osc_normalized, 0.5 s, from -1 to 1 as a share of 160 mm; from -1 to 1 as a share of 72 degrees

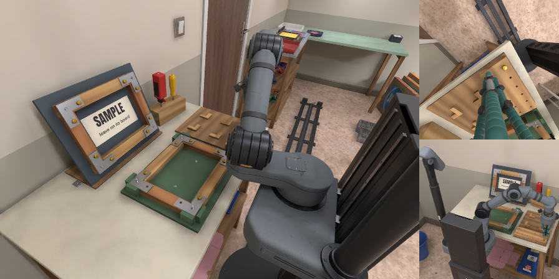R 333 -395 37, 0 0 -100, -99 -12 0, 11. Base. Camera 124 487 582, 32 -72 -62, -89 -46 7

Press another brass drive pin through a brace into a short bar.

[0.009, 0.350, 0.289, 0.000, 0.000, 0.000, 1.00, 0.000, 0.000, 0.000]
